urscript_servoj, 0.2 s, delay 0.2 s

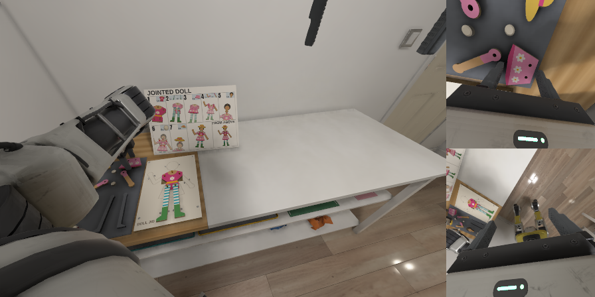R joints 150 -1 -125 62 -24 99 -132, 404 4 1285, 0 0 -100, 0 -100 0, 110. L joints 84 29 121 56 78 63 48, 345 641 810, 0 0 -100, 75 66 0, 68. Torso joints 427. Base. Head 29 41. Camera 114 41 1309, 66 37 -65, 49 -87 0
servoj([2.6193, -0.0194, -2.1759, 1.0769, -0.4174, 1.7199, -2.3071]) # right
rq_move(0) # right
servoj([1.4613, 0.5147, 2.1191, 0.9730, 1.3575, 1.1068, 0.8302]) # left
rq_move(97) # left
set_torso([0.427])
set_base([0.000, 0.000, 0.0000])
set_head([0.5089, 0.7127])

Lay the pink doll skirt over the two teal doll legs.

servoj([1.4439, 0.5190, 2.1304, 0.9574, 1.3634, 1.0993, 0.8358]) # left
set_base([0.000, 0.000, 0.0002])
